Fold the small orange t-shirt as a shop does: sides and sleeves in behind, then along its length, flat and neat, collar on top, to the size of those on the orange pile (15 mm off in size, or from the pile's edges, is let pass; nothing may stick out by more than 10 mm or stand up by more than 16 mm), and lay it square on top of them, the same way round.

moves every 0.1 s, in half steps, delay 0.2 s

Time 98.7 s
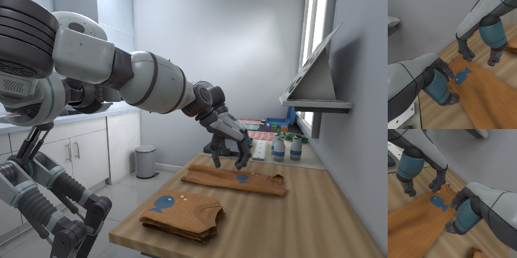C511 R528569436501600507600499500050t521523653i530593655m506594655e420483356 L537569465497600494417501556050t521477653i530406654m506407655e476511592

R499526502 L500526500
R500528500 L500528500
R502530501 L500528500
R502530501 L500528500500498500500
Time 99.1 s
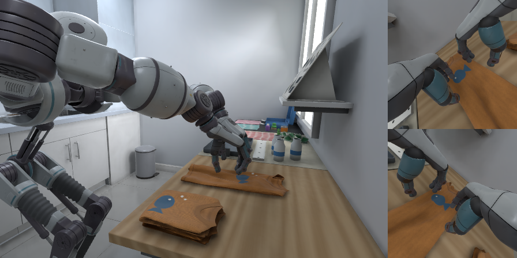C511 R528574436501600507600499500050t521523653i530593655m506594655e421485356 L537574465497600494417501556050t521477653i530406654m506407655e476514592

R501530503 L500530500e499508502
R502528501 L500530500
R502526501 L500526500
R500524500 L500524500
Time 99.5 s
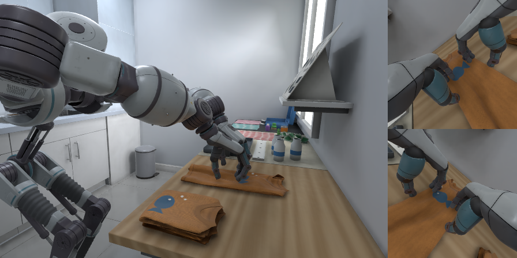C511 R529580436501600507600499501050t521523653i530593655m506594655e422488357 L537580465497600494417501555050t521477653i530406654m506407655e476517592

R500522500 L502520501
R500518500 L500516500
R500514500 L500512500
L500508500
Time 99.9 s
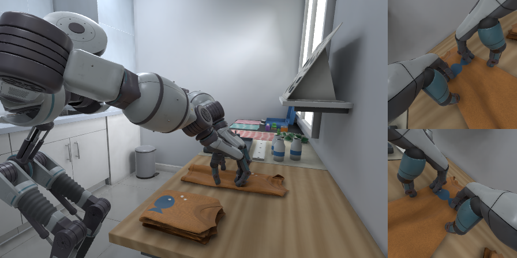C511 R529585436501600507600499501050t521523653i530593654m506594655e424490357 L537585465497600494417501556050t521477653i530406654m506407655e475519591

hold
L500506500500500500500
Rm499500500
hold
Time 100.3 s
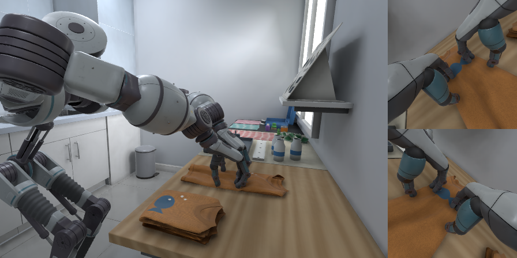C511 R529586436501600507600499500050t521523653i530593654m506593654e424491358 L537586465497600494417501556050t521477653i530406654m506407654e475520591

Rt500503500i500499500m500498500 Lt500498500i500501501m500501501
Rt500506500i500495500m500495500 Lt500494500i500504501m500505501
Lm500505500
Rt500505500i500495500m500495500 Lt500495500i500506500m500506500
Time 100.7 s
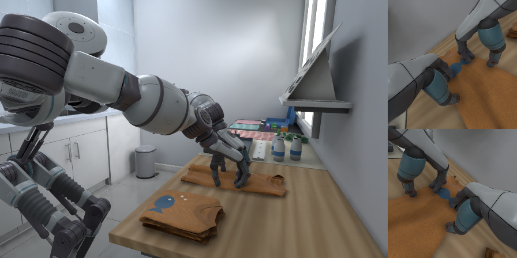C511 R529586437501600507600499501048t521524653i530593654m506592654e424491358 L537586465498600494417501556049t521476653i530407655m506407655e475520591

Rt500505500i500495500m500495500 Lt500495500i500507500m500506500
Ri500495500 Li500507500
Rt500505500i500495500m500495500 Lt500495500i500507500m500505500
Rt500505499i500495500m500496500 Lt500495500i500507500m500505500
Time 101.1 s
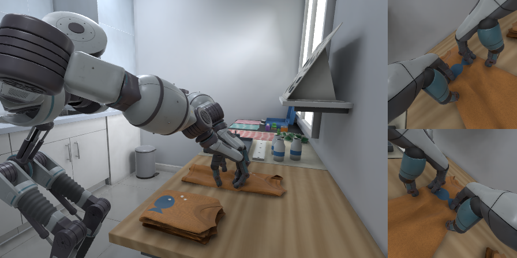C511 R529586437501600507600499501036t521530654i530586655m506586654e424491358 L537586465497600494417501556036t521471654i530414655m506414655e475520591

Rt500506499i500495500m500496500 Lt500495500i500507500m500505500
Rt500505500i500495500m500496500 Lt500495499i500508499m500505500
Ri500495500m500496500 Lt500494499i500508499m500505500
Rt500503500i500495500m500496500 Li500507499m500505500
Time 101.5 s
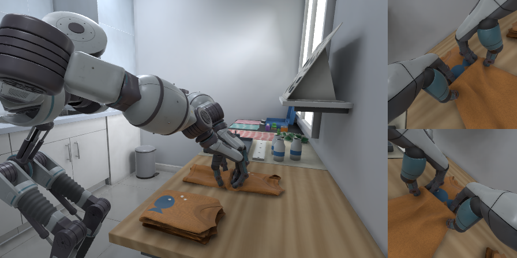C511 R529586437501600507600499501026t522535653i530580655m506582654e424491358 L537586465497600494417501556025t522466654i530422655m506420654e475520591

Rt500505500i500495500m500496500 Lt500496500i500506500m500505500
Rt500505500i500495500m500496501 Lt500496500i500505500m500504500
Rt500505500i500494500m500496501 Lt500496500i500505500m500504500
Rt499506500i500494500m500495500 Lt500495500i500506499m500504500
